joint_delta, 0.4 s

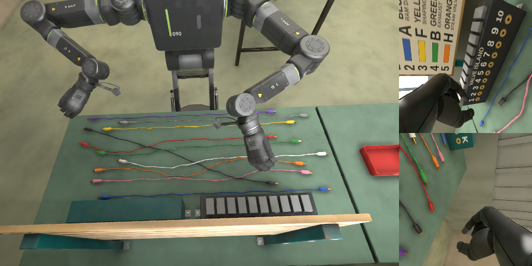R joints 69 88 -90 137 19 -96 52, 322 -486 150, -14 -71 -70, 98 -22 2, 8, tips 15 30 125, 15 63 125, 6 43 75, -10 40 66, -22 39 59. L joints 82 37 -89 95 30 -86 39, 588 247 164, 12 62 -77, -99 17 -2, 9, tips 15 -30 125, 15 -63 125, 6 -44 75, -10 -40 66, -21 -39 60. Torso joints 325. Base. Camera 832 32 809, -50 -1 -87, 4 100 -3

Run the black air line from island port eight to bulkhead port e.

R469456483461484474558501t500500500i499501500m500500500r500500500l500500500 L462515464453427559485501t500500500i499499500m500500500r500500500l500500500 B500500500
